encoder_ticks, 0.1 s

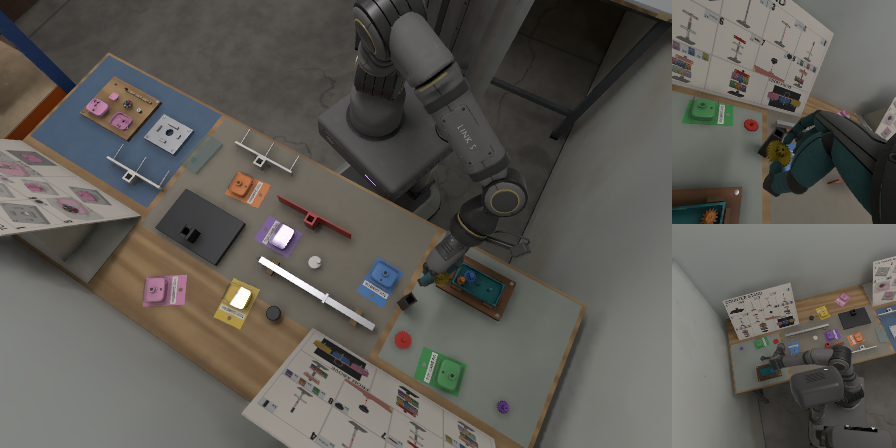R joints -28 20 55 109 -63 65 130, 267 394 924, 6 24 -97, 97 -24 0, 18, tips 14 18 91, 14 59 92, 6 37 56. Torso joints 470. Base. Camera 493 375 1640, -20 -26 -95, -75 66 -2
1732,2281,2673,3290,1328,2790,3530,18,14,18,91,14,59,92,6,37,56,470,0,0,2048

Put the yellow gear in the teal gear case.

1548,2406,2643,3157,1302,2951,3641,3,14,20,90,15,54,91,6,37,56,470,0,0,2048
